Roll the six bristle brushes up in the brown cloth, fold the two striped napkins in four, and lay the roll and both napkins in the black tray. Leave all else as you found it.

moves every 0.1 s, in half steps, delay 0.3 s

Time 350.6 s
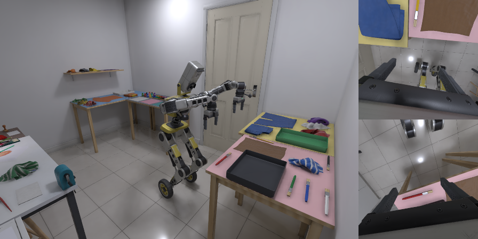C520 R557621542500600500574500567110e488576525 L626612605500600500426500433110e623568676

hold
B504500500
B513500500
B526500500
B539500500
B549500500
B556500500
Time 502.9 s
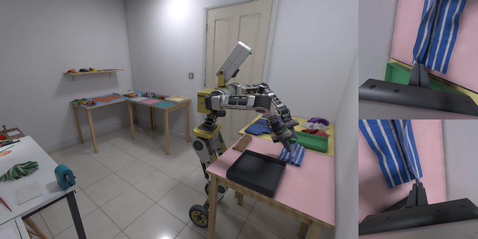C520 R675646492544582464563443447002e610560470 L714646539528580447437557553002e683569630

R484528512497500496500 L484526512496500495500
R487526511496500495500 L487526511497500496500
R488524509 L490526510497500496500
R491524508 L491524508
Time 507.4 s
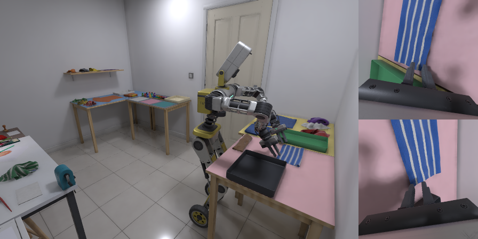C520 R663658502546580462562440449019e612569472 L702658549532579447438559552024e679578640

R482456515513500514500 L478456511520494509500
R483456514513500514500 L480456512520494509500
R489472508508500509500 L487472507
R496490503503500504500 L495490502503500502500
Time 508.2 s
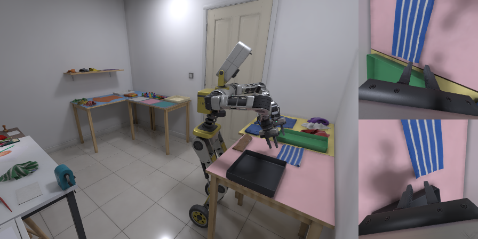C520 R658646506532591473570458442030e608559468 L696646552527590467430542558030e681568637

R479494481504500505500 L502502471502468513500e515498453
R479494481504500505500 L502502471502468513500e512496454
R479494481503500506500 L502502471502468513500
R478494483503500506500 L501502473502468513500
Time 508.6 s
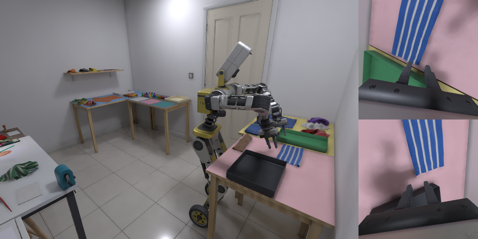C520 R655645503531592475571461441030e605558465 L697646548526592472419537546033e683568630

R478492483504500505500 L501502473500468512500
R478492483504500505500 L500502472500468512503
R480494482504500505500e477488485 L499502474502470513500
R480494482504500505500e477488487 L500502472502470513500
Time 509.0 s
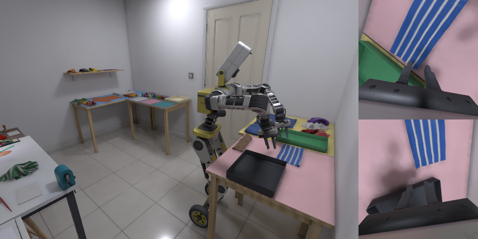C520 R650644500527594478572465440030e599556460 L697647542523595479407528524033e684569621

R478494483504500505500 L500504472500468512500
R478494483503500506500 L499502474500468512500
R478494483503500506500 L499502474502468513500
R478494483504500505500 L499504474502468513503e498502460
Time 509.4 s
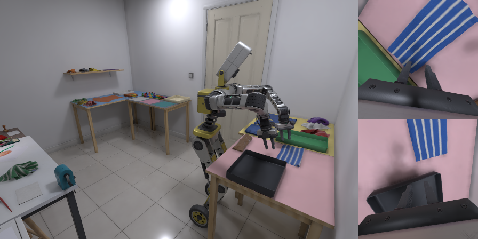C520 R645642496524595481574470439030e594554457 L697647536518597485402519501036e685571612

R479492481506500506500 L500506472501468510500
R477492480505502507500 L499508469502466508500
R475492479505500507500 L497516469502464508500
R474492476505500507500 L498518467502464508500
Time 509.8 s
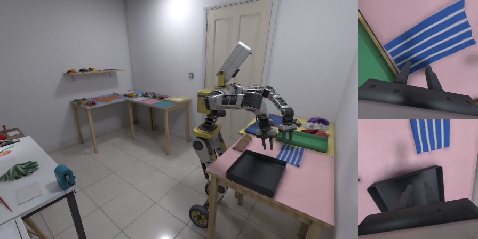C520 R640641492519597485575475438030e587553453 L697648530512599490403510477039e684572604

R476492477505500507500 L496522466504464509500
R478492478505500507500 L497522469505464507503
R479494481507500508500 L497526473502466508500
R480494482507500508500 L498524476502466508500
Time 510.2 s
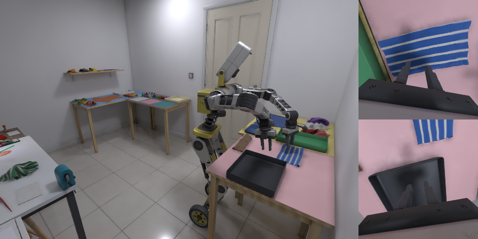C520 R635639487514598488576482437030e580552450 L696652522507600496413504451039e682576593

R485496487506500506500 L496524482502464508500
R489498491506500506500 L497520489503466506500
R494498494 L499518497503480504500
R497498496 L501518498499494502500
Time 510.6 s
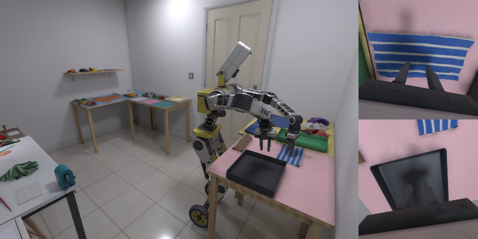C520 R631638483509599493577489437030e574552448 L695658517502600499429501429042e678581585

R497500496 L500518500e498504495
R497502496 L500516500
L501514498
R498500499 L500516500
